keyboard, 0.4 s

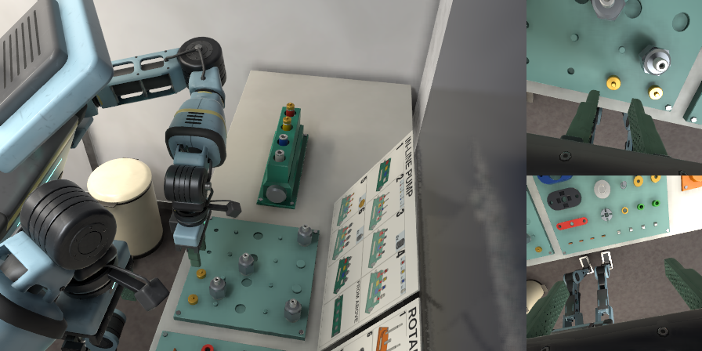R -197 604 347, 0 100 0, -17 0 -99, 110. L -148 900 703, 1 100 0, -16 0 -99, 34. Base. Camera 982, -1 69 72, 100 1 0

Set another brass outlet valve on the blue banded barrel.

L> d1 f46
